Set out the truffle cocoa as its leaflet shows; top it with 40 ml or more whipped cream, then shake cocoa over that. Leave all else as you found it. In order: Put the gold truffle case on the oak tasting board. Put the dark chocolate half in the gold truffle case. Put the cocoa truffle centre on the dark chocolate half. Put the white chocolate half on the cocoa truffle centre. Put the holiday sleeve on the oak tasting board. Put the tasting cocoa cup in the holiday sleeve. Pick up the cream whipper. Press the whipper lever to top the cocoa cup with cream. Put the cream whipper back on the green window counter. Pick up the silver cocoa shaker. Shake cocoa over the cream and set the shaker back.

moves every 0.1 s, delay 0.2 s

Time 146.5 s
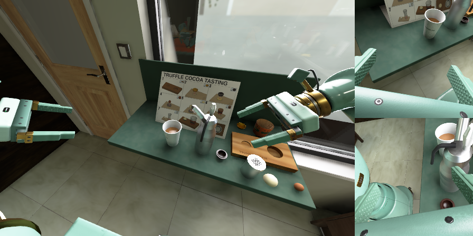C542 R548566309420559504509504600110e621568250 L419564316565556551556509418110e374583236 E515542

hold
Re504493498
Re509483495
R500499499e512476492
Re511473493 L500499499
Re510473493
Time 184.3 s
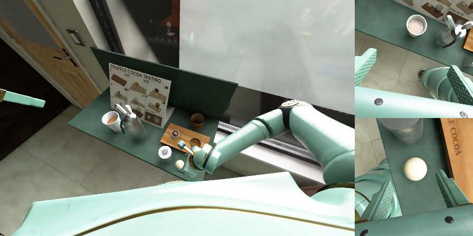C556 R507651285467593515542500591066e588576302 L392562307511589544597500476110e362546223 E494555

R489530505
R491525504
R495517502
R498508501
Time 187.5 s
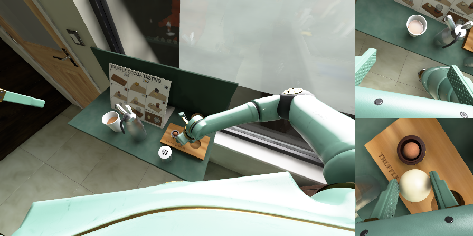C556 R505650319475593525571501570048e584567307 L392562307511589544597500476110e362546223 E494555

hold
hold
R490501510
R480503520
R478507522
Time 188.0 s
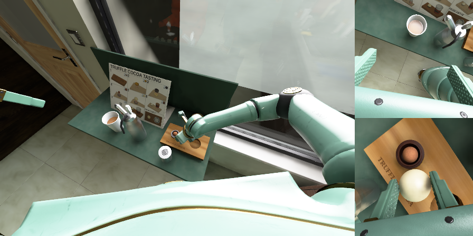C556 R505650320475593525571500570048e583567308 L392562307511589544597500476110e362546223 E494555

R482511517
R491512509
R498511503
R501507500
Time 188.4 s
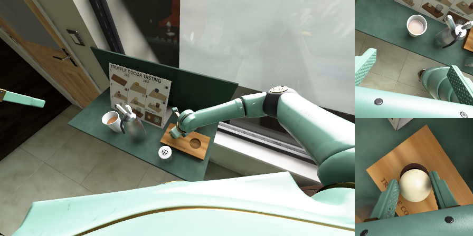C556 R497653328475594525571500570048e575569309 L392562307511589544597500476110e362546223 E494555

hold
hold
R500502499499501500514
hold
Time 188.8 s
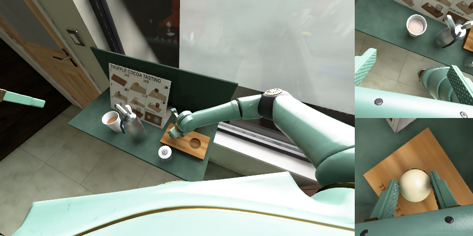C556 R496656329475593526571500570048e573570309 L392562307511589544597500476110e362546223 E494555

R500501500500500500500
R501499500
hold
hold
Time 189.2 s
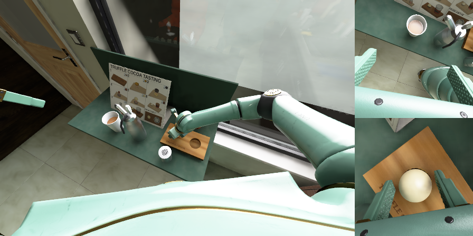C556 R496656328475593525571500570062e573571309 L392562307511589544597500476110e362546223 E494555

hold
R503489497
R505479494
R506476493
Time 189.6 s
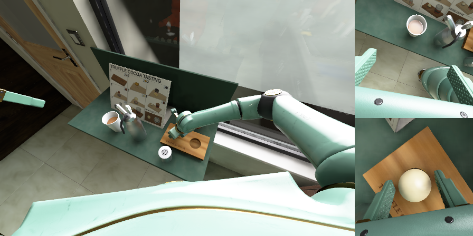C556 R496656328475593525571500570062e573570309 L392562307511589544597500476110e362546223 E494555

R506479494
R503488496
R501496499
hold
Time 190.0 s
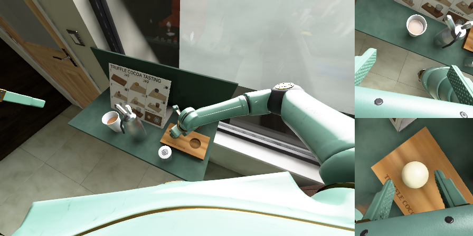C556 R498647326475593525571500570062e578566310 L392562307511589544597500476110e362546223 E494555

hold
hold
R499498499e502505497
R496496499500501502500e503509495
R492494500500503504500e503514493
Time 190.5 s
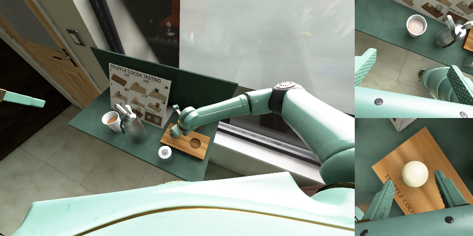C556 R498646326475593525571500570062e578565310 L392562307511589544597500476110e362546223 E494555

R489492502501505505500e503520491
R490489505502507505500e504526487
R494486509502510506500e506530482
R501485514502512506500e508532477
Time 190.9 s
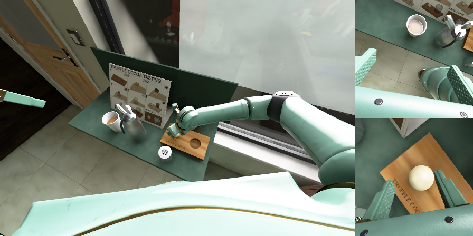C556 R495644326471592527575504566062e579570308 L392562307511589544597500476110e362546223 E494555

R512487518503515505500e509533473
R524491522503518503500e510532470
R535494523502520501500e511531469
R545498523502520499500e511528468
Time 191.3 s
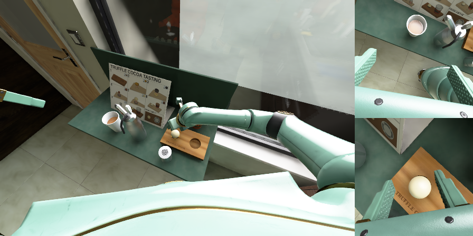C556 R497638333470589535585508551062e583583299 L392562307511589544597500476110e362546223 E494555

R552501519501520497500e511524468
R554503515501519496500e510519470
R551505510501517495500e509515474
R542505506500513495500e506510480
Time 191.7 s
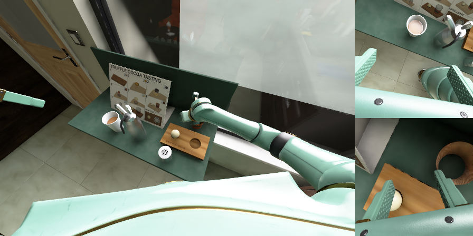C556 R518637342485589544597505522062e589596283 L392562307511589544597500476110e362546223 E494555

R530503503500509496500e504507486
R516502501500505498500e502504492
R505501500
R501499500
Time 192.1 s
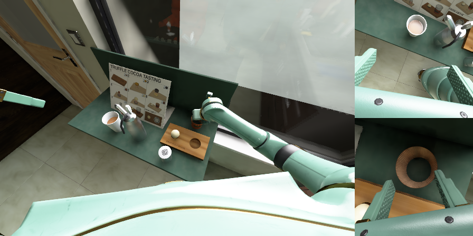C556 R531639344496589545600500509062e591600276 L392562307511589544597500476110e362546223 E494555

hold
hold
R499511506500500500538
R497523512
R497529515
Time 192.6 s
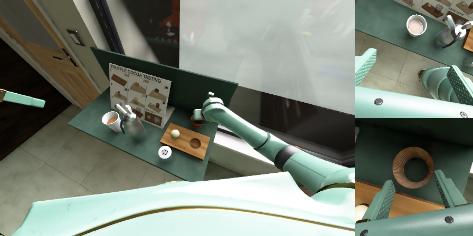C556 R531639344496589545600500508062e591600276 L392562307511589544597500476110e362546223 E494555

R498529515501500499500
R499524512
R500517508
R500508504
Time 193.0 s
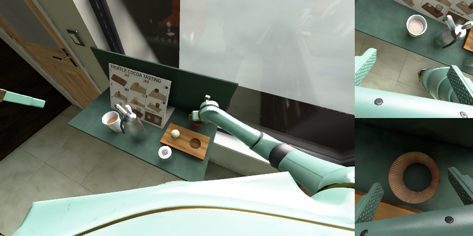C556 R530650349497589545600500508100e587600278 L392562307511589544597500476110e362546223 E494555

hold
R500500500
hold
R500500500500500500495
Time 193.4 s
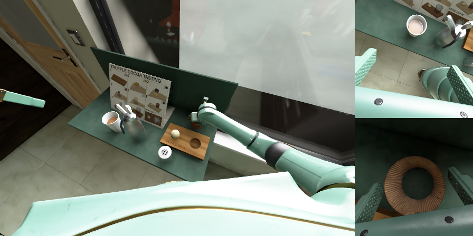C556 R530655352497589546600499508100e586600279 L392562307511589544597500476110e362546223 E494555

hold
hold
R500500500500500500495
hold
R500499499500500500495
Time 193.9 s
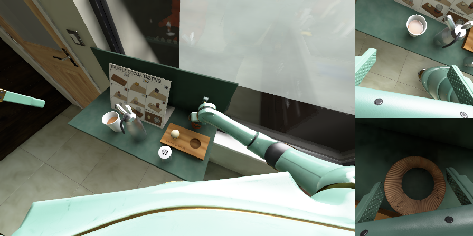C556 R530655352497589546600499508095e586600279 L392562307511589544597500476110e362546223 E494555

hold
R501500500500500500495
hold
R501500500500500500495
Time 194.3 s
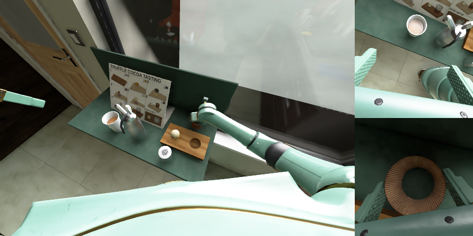C556 R530655352497589546600499508085e586601279 L392562307511589544597500476110e362546223 E494555

hold
R500500500500500500495
hold
hold
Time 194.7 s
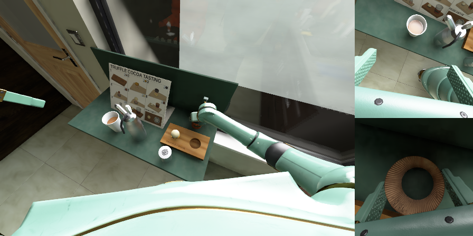C556 R530655352497589546600499508081e586600279 L392562307511589544597500476110e362546223 E494555

R499486498500500501505
R499472494500501501500
R498463484500504500500
R496463473499507500500
R494473460499510500500e493513482
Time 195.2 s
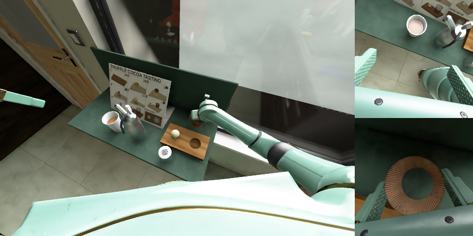C556 R530645349497589546600500506081e587600278 L392562307511589544597500476110e362546223 E494555

R492486450499511499500
R491498444500512499500
R491505444500512499500
R490510443500511500500
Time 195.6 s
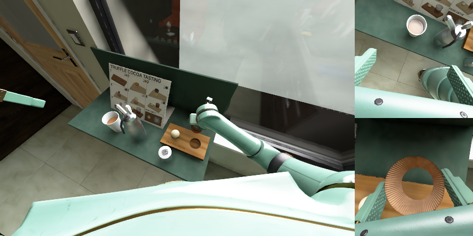C556 R527637333503589546600500493081e586604272 L392562307511589544597500476110e362546223 E494555

R490511444499510500500
R492510451499509499500
R494507462500507499500
R496504479500504500500
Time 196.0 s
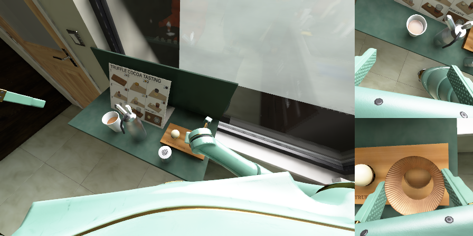C556 R523641308511589544597500477081e579613252 L392562307511589544597500476110e362546223 E494555

R499502493
R500501499
hold
R500499502
